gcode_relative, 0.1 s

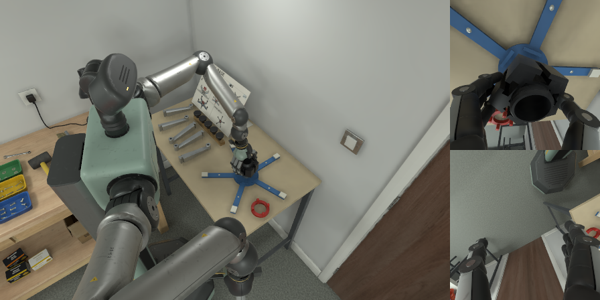R 307 -411 327, 0 0 -100, 10 100 0, 126, tips 0 -75 145, 23 74 147, 0 74 147, -23 74 147. L 518 186 96, 16 -5 -99, 92 38 13, 100, tips 0 59 144, 23 -45 147, 0 -59 146, -23 -43 146. Base. Camera 226 -628 1165, 15 65 -74, 97 -23 -1

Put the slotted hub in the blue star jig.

T2 G91 G1 X0.0 Y-0.3 Z-3.8 A0.2 B0.1 C0.1 S85.4
